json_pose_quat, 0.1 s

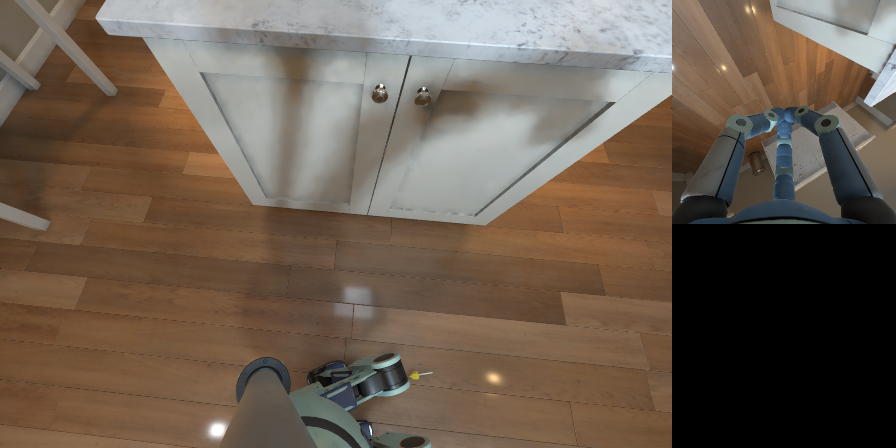R 541 257 944, 47 21 -86, 79 34 52, 0, tips 0 -7 147, 7 4 147, -6 4 147. Base. Head 75 69. Camera 39 264 1230, 9 35 -93, 97 -26 0
{"arm": {"position": [0.541, 0.257, 0.944], "rotation": [0.146, 0.528, 0.806, 0.226], "gripper": 0.000, "thumb": [0.000, -0.007, 0.147], "index": [0.007, 0.004, 0.147], "middle": [-0.006, 0.004, 0.147]}, "base": [0.000, 0.000, 0.000], "head": [1.308, 1.200]}

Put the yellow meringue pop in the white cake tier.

{"arm": {"thumb": [0.000, -0.003, 0.144], "index": [0.002, 0.002, 0.144], "middle": [-0.002, 0.002, 0.144]}, "base": [-0.002, 0.001, 0.000], "head": [1.305, 1.199]}
